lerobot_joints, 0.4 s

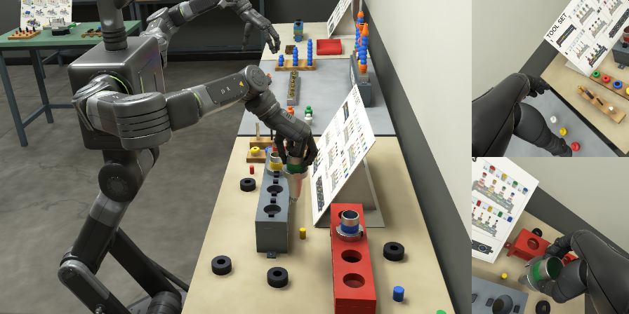R joints 111 53 -106 116 66 -73 76, 483 -216 254, 0 0 -100, 99 -13 0, 31, tips 15 23 124, 24 69 125, 6 69 125, -10 43 56, -22 42 51. L joints 81 102 -56 113 106 -75 -6, 332 448 342, 0 0 -100, -94 34 0, 96, tips 15 12 123, 21 -106 124, 4 -106 125, -13 -107 122, -28 -104 102. Torso joints 379. Base. Camera 531 -1297 832, -16 87 -46, 99 14 -7
{"right_j1.pos": 110.8, "right_j2.pos": 52.7, "right_j3.pos": -106.2, "right_j4.pos": 115.8, "right_j5.pos": 65.6, "right_j6.pos": -73.2, "right_j7.pos": 75.6, "right_grip.pos": 32, "right_thumb_x.pos": 15.5, "right_thumb_y.pos": 23.3, "right_thumb_z.pos": 124.2, "right_index_x.pos": 24.4, "right_index_y.pos": 68.8, "right_index_z.pos": 125.4, "right_middle_x.pos": 6.0, "right_middle_y.pos": 69.3, "right_middle_z.pos": 125.2, "right_ring_x.pos": -10.4, "right_ring_y.pos": 42.8, "right_ring_z.pos": 56.1, "right_little_x.pos": -22.1, "right_little_y.pos": 42.2, "right_little_z.pos": 50.7, "left_j1.pos": 80.8, "left_j2.pos": 101.8, "left_j3.pos": -55.9, "left_j4.pos": 112.9, "left_j5.pos": 106.0, "left_j6.pos": -75.0, "left_j7.pos": -5.8, "left_grip.pos": 100, "left_thumb_x.pos": 15.1, "left_thumb_y.pos": 12.0, "left_thumb_z.pos": 123.1, "left_index_x.pos": 21.1, "left_index_y.pos": -105.7, "left_index_z.pos": 124.2, "left_middle_x.pos": 4.0, "left_middle_y.pos": -106.2, "left_middle_z.pos": 125.3, "left_ring_x.pos": -12.5, "left_ring_y.pos": -106.9, "left_ring_z.pos": 121.5, "left_little_x.pos": -28.1, "left_little_y.pos": -104.4, "left_little_z.pos": 102.2, "t1.pos": 379.5, "forward.pos": 0.0, "left.pos": 0.0, "turn_left.pos": 0.0}

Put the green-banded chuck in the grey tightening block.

{"right_j1.pos": 111.3, "right_j2.pos": 38.8, "right_j3.pos": -104.0, "right_j4.pos": 121.1, "right_j5.pos": 67.5, "right_j6.pos": -86.6, "right_j7.pos": 99.7, "right_grip.pos": 17, "right_thumb_x.pos": 18.9, "right_thumb_y.pos": 60.4, "right_thumb_z.pos": 110.1, "right_index_x.pos": 21.1, "right_index_y.pos": 48.0, "right_index_z.pos": 118.4, "right_middle_x.pos": 5.7, "right_middle_y.pos": 51.1, "right_middle_z.pos": 117.8, "right_ring_x.pos": -10.7, "right_ring_y.pos": 43.1, "right_ring_z.pos": 56.0, "right_little_x.pos": -21.7, "right_little_y.pos": 42.1, "right_little_z.pos": 50.7, "left_j1.pos": 80.8, "left_j2.pos": 101.9, "left_j3.pos": -55.8, "left_j4.pos": 113.0, "left_j5.pos": 106.1, "left_j6.pos": -75.1, "left_j7.pos": -5.8, "left_grip.pos": 100, "left_thumb_x.pos": 15.0, "left_thumb_y.pos": 12.0, "left_thumb_z.pos": 123.1, "left_index_x.pos": 21.1, "left_index_y.pos": -105.6, "left_index_z.pos": 124.2, "left_middle_x.pos": 4.0, "left_middle_y.pos": -106.2, "left_middle_z.pos": 125.3, "left_ring_x.pos": -12.6, "left_ring_y.pos": -106.9, "left_ring_z.pos": 121.5, "left_little_x.pos": -28.1, "left_little_y.pos": -104.4, "left_little_z.pos": 102.2, "t1.pos": 379.1, "forward.pos": 0.0, "left.pos": -0.2, "turn_left.pos": 0.0}
